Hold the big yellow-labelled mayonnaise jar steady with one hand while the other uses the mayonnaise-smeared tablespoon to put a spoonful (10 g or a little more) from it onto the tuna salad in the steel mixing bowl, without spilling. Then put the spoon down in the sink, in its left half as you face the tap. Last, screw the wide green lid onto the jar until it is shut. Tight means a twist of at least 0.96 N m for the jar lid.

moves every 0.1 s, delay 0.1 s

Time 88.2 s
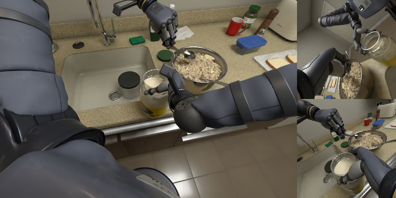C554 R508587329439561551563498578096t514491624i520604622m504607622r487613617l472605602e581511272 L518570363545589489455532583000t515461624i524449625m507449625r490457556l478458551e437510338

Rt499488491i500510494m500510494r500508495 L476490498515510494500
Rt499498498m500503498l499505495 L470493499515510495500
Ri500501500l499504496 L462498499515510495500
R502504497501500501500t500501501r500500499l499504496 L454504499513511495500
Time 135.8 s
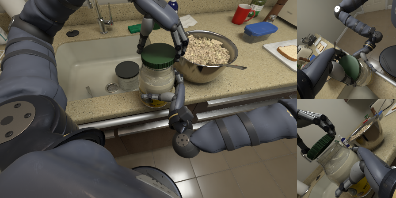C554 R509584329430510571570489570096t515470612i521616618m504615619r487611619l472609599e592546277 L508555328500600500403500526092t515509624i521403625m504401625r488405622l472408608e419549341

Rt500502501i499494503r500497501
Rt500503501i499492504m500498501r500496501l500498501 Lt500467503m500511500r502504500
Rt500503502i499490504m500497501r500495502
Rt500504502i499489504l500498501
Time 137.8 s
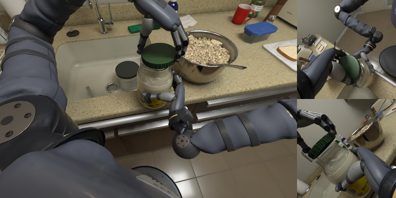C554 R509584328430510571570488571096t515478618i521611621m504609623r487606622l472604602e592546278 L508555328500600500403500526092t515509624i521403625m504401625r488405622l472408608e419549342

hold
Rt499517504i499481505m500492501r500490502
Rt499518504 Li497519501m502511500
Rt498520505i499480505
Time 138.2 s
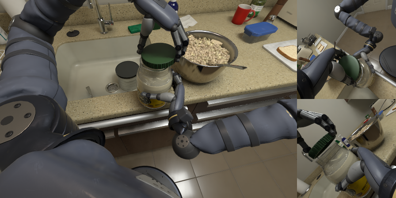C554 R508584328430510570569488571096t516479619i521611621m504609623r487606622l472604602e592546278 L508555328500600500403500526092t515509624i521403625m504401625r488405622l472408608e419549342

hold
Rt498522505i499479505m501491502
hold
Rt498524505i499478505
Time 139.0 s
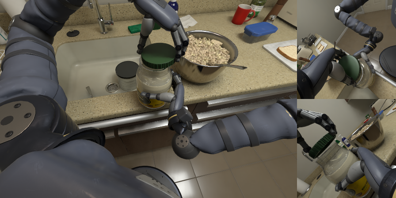C554 R508584328430510570569488571096t516479619i521610622m504608623r487605622l472604602e592546278 L508555328500600500403500526092t515509624i521403625m504401625r488405622l472408608e419549342

Rt497521505r500489503
hold
hold
hold
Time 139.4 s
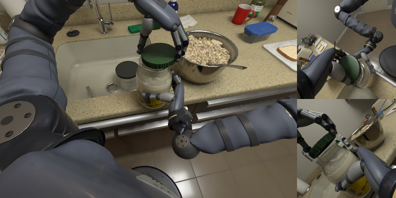C554 R508584328430510570569488571096t516478619i521610622m504608623r487605623l472604602e592546278 L508555328500600500403500526092t515509624i521403625m504401625r488405622l472408608e419549342

Rt497521505i499481505
hold
Rt497520505
hold
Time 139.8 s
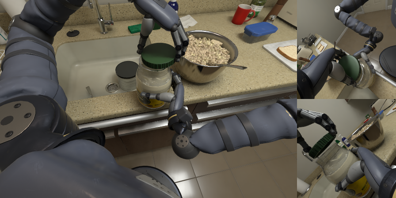C554 R508584328430510570569488571096t516478619i521610622m504608623r487605623l472604602e592546278 L508555328500600500403500526092t515509624i521403625m504401625r488405622l472408608e419549342

hold
Rt497519505i500482505m500492502
hold
hold
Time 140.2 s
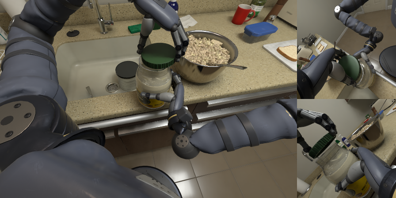C554 R508584328430510570569488571096t516478619i521610622m504608623r487605623l472604602e592546278 L508555328500600500403500526092t515509624i521403625m504401625r488405622l472408608e419549342

Rt497517504i499484504 Lt499468503
Ri499485504m500493501r500491502
Rt498515504
Ri500486504
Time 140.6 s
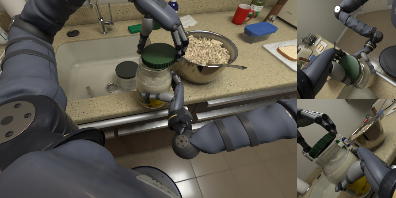C554 R508584328430510570569488571096t516478619i521610622m504608624r487605623l472604602e592546278 L508555328500600500403500526092t515509624i521403625m504401625r488405622l472408608e419549342

hold
hold
hold
hold
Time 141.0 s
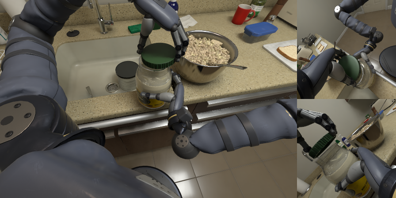C554 R508584328430510570569488571096t516478619i521610622m504608624r487605623l472604602e592546278 L508555328500600500403500526092t515509624i521403625m504401625r488405622l472408608e419549342

hold
hold
hold
hold
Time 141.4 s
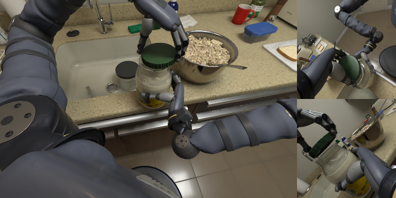C554 R508584328430510570569488571096t516478619i521610622m504608624r487605623l472604602e592546278 L508555328500600500403500526092t515509624i521403625m504401625r488405622l472408608e419549342

hold
hold
hold
hold
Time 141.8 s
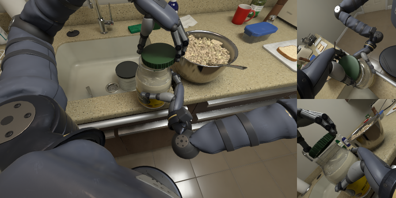C554 R508584328430510570569488571096t516478619i521610622m504608624r487605623l472604602e592546278 L508555328500600500403500526092t515509624i521403625m504401625r488405622l472408608e419549342

Rt496515503m501493501
hold
hold
Rt496517504i499483504m500492501r501490502 Lt500469504m500511501
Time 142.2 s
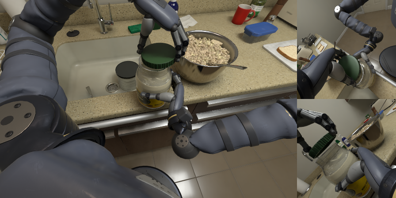C554 R508584328430510570569488571096t516478618i521610622m504608624r487605623l472604602e592546278 L508555328500600500403500526092t515509624i521403625m504401625r488405622l472408608e419549342

Rt497520505i499481505m500491501
Rt497521505m500490501r500489502
Rt497522505 Lt500466503i498520501m501511500
hold
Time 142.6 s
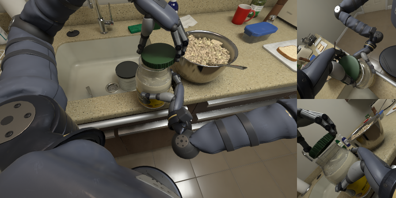C554 R508584328430510570569489571096t516478618i521609622m504608624r488605623l472604602e592546278 L508555328500600500403500526092t515509624i521403625m504402626r488405622l472408608e419549342

Rt497521505m500491501 Lt500465503i498521501
Rt497520505i499482504
hold
hold
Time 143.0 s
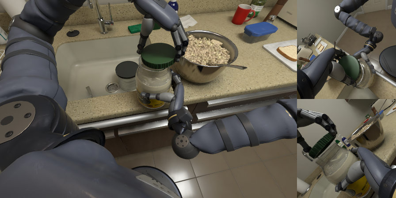C554 R508584328430510570569488571096t516478618i521609622m504608624r488605623l472604602e592546278 L508555328500600500403500526092t515509624i521403625m504401625r488405622l472408608e419549342

hold
hold
hold
hold
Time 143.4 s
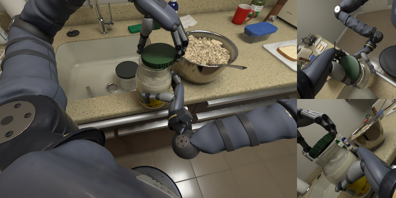C554 R508584328430510570569488571096t516478618i521609622m504608624r488604623l472604602e592546278 L508555328500600500403500526092t515509624i521403625m504401625r488405622l472408608e419549342

Rt497519504i500484504m500492501r500490502 Lt500466503i498520501
hold
hold
hold
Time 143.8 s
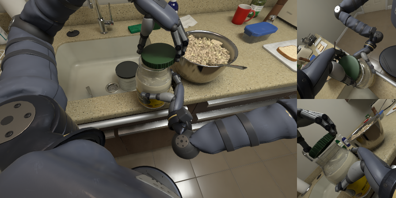C554 R508584328430510570569488571096t516478619i521609622m504608624r488605623l472604602e592546278 L508555328500600500403500526092t515509624i521403625m504401625r488405622l472408608e419549342

Rt497520505i500482505m500491502
hold
hold
hold
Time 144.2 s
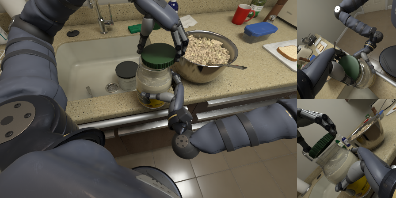C554 R508584328430510570569488571096t516478619i521610622m504608624r488605623l472604602e592546278 L508555328500600500403500526092t515509624i521403625m504401625r488405622l472408608e419549342

Rt497519504i499483504
Rt497518504i500484504m500492501
Rt497517504r500490502
Rt497516504
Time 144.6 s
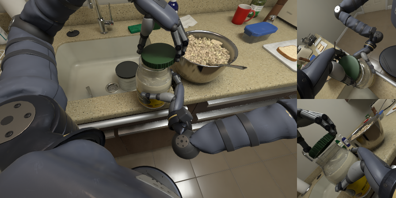C554 R508584328430510570569488571096t516478619i521609622m504608624r488605623l472604602e592546278 L508555328500600500403500526092t515509624i521403625m504401625r488405622l472408608e419549342

Rm500492501
hold
hold
hold
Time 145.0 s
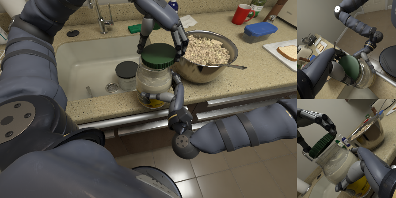C554 R508584328430510570569488571096t516478619i521609622m504608624r488605623l472604602e592546278 L508555328500600500403500526092t515509624i521403625m504401625r488405622l472408608e419549342

L500501501500501500500
L499501501501502501500
L498501500501503502500
L497502500501504503500
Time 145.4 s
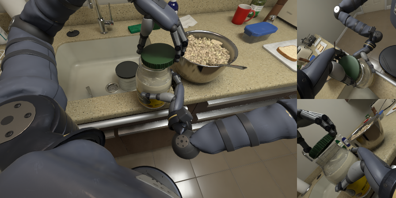C554 R508584328430510570569488571096t516478619i522609622m504608624r488605623l472604602e592546278 L508556328499600500404499527092t515509624i521403625m504401625r488405622l472408608e419549342

L496502500501504503500
L497502501501504503500
L497502501501503502500
L498502501501502502500
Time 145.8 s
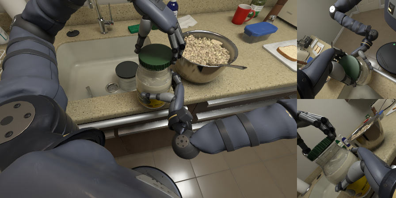C554 R508584328430510570569488571096t516478619i522609622m504608624r488605623l472604602e592546278 L506556328495600502406495533092t515509624i521403625m504401625r488405622l472408608e420549342

hold
hold
hold
hold
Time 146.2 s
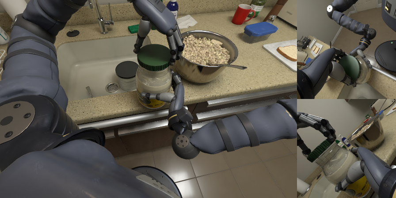C554 R508584328430510570569488571096t516478619i522609622m504608624r488605623l472604602e592546278 L505557328494600503406493535092t515509624i521403625m504401625r488405622l472408608e420549342

L501500501
hold
L501501501
L501501501
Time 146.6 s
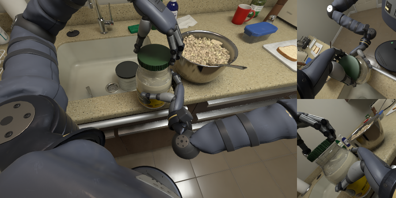C554 R508584328430510570569488571096t516478619i522609622m504608624r488605623l472604602e592546278 L505557328494600503406493535092t515509624i521403625m504401625r488405622l472408608e421549342

hold
L501500501t500467503i497521501m502511500
hold
hold
